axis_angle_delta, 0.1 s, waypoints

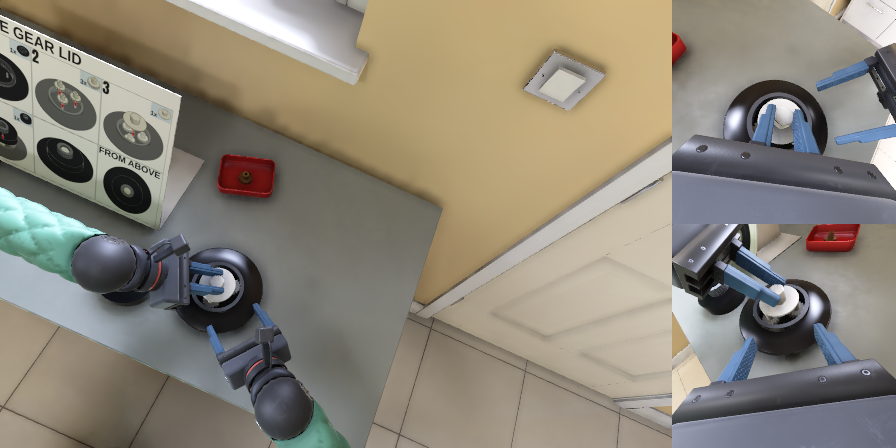R 604 10 50, 35 76 -54, 91 -42 0, 80. L 636 86 64, 52 -54 -66, -72 -69 0, 24. Camera 471 -118 905, 44 10 -89, 57 -80 18

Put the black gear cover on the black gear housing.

right position: 0.0 0.0 0.0; rotation: -0.92 -0.28 -0.28 0.4
left position: 0.0 0.0 0.0; rotation: 0.87 0.48 0.13 0.1; gripper: 4.2
